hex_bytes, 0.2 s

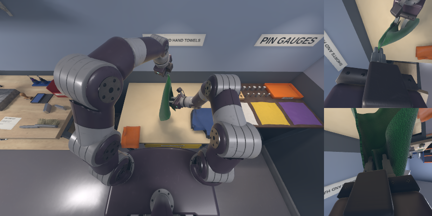R 49 627 485, -69 54 48, -54 7 -84, 27. L 19 395 497, 15 88 44, -45 46 -76, 2. Base. Head 0 56. Camera 1691, 0 83 56, 100 0 0

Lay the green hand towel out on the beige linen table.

8C180A80D800800800B78800800800800800800FFF800800800800800
